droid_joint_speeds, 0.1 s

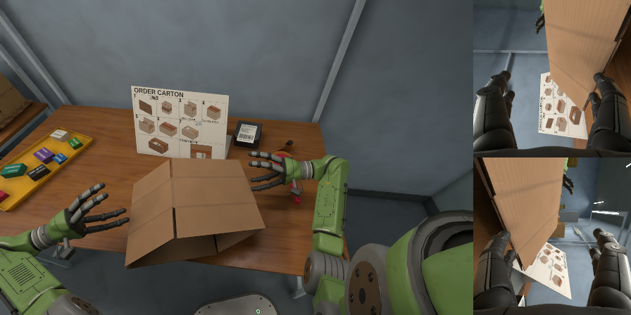R joints 28 -12 45 69 141 -138 -28, 475 -137 191, 19 98 -10, 0 10 100, 126, tips 18 -74 147, 18 74 147, -18 74 147, -18 -73 146. L joints 52 -19 81 23 157 -161 -26, 438 289 190, 40 -92 -3, 0 3 -100, 126, tips 19 74 146, 18 -74 147, -18 -74 147, -18 74 146. Torso joints 646. Base. Camera 109 -13 728, 63 -12 -77, -18 -98 0

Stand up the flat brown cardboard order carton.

[0.13, 0.07, 0.04, -0.06, 0.14, -0.15, 0.14, 0.00, 0.000, 0.000, 0.000, 0.000, 0.000, 0.000, 0.000, 0.000, 0.000, 0.000, 0.000, 0.000, -0.41, 0.46, -0.26, -0.14, -0.06, 0.07, -0.01, 0.00, 0.000, 0.000, 0.000, 0.000, 0.000, 0.000, 0.000, 0.000, 0.000, 0.000, 0.000, 0.000, 0.000, 0.000, 0.000, 0.00]
